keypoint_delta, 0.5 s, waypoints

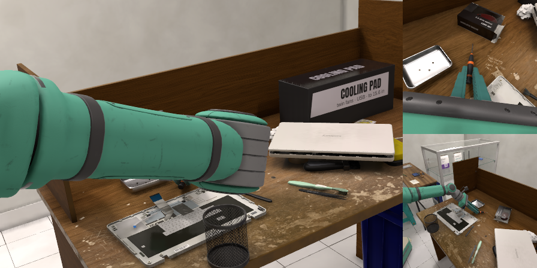R -99 555 1140, 17 71 69, 97 0 -24, 15. Camera 1323, -3 36 93, 100 9 0

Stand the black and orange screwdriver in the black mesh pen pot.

R525389438493538450483538452
